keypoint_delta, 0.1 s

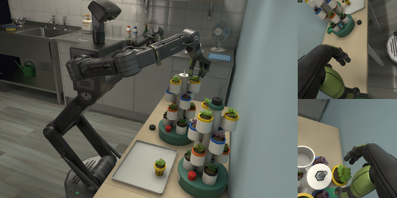R 251 370 1037, 0 100 0, 76 0 64, 63, tips 15 8 125, 24 86 125, 6 86 126, -10 40 64, -21 39 59. L 88 470 1568, 0 100 0, -17 0 98, 62, tips 15 -8 124, 24 -85 126, 6 -85 125, -10 -40 66, -22 -39 59. Base. Camera 734, 2 44 90, 100 -6 0

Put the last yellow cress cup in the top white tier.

R492457484504499500494500498t500500500i500501500m500501500r500500502l500500500 L500500501499501503500501495t500500500i500500500m500500500r500500500l500500500
